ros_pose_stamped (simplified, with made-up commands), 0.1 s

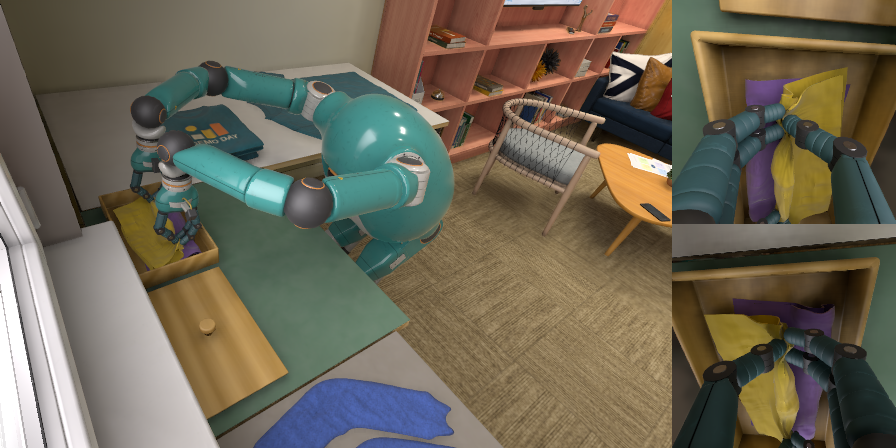R 649 -100 53, 11 1 -99, -99 -11 -11, 0, tips 0 -6 143, 12 8 145, -12 8 146. L 626 74 51, 10 2 -99, 99 12 10, 0, tips 0 7 143, 12 -7 145, -12 -7 145. Base. Camera 725 820 724, -46 -62 -64, -86 49 14
right_pose: {position: {x: 0.6490, y: -0.0996, z: 0.0526}, orientation: {x: -0.746, y: 0.664, z: -0.036, w: 0.039}}
right_gripper: {position: 0.0000}
right_thumb: {thumb_x: 0.0000, thumb_y: -0.0061, thumb_z: 0.1435}
right_index: {index_x: 0.0115, index_y: 0.0083, index_z: 0.1451}
right_middle: {middle_x: -0.0115, middle_y: 0.0076, middle_z: 0.1456}
left_pose: {position: {x: 0.6259, y: 0.0738, z: 0.0515}, orientation: {x: 0.663, y: 0.747, z: 0.041, w: 0.029}}
left_gripper: {position: 0.0000}
left_thumb: {thumb_x: 0.0000, thumb_y: 0.0073, thumb_z: 0.1434}
left_index: {index_x: 0.0115, index_y: -0.0071, index_z: 0.1450}
left_middle: {middle_x: -0.0115, middle_y: -0.0066, middle_z: 0.1451}
base: {forward: 0.0000, left: 0.0000, turn_left: 0.000}

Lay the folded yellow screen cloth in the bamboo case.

right_pose: {position: {x: 0.6430, y: -0.0999, z: 0.0443}, orientation: {x: -0.746, y: 0.665, z: -0.019, w: 0.022}}
right_thumb: {thumb_x: 0.0000, thumb_y: -0.0003, thumb_z: 0.1408}
right_index: {index_x: 0.0115, index_y: 0.0038, index_z: 0.1434}
right_middle: {middle_x: -0.0115, middle_y: 0.0018, middle_z: 0.1432}
left_pose: {position: {x: 0.6203, y: 0.0735, z: 0.0445}, orientation: {x: 0.664, y: 0.748, z: 0.024, w: 0.016}}
left_thumb: {thumb_x: 0.0000, thumb_y: 0.0016, thumb_z: 0.1407}
left_index: {index_x: 0.0115, index_y: -0.0025, index_z: 0.1431}
left_middle: {middle_x: -0.0115, middle_y: -0.0024, middle_z: 0.1438}
base: {forward: -0.0001, left: 0.0000, turn_left: 0.000}
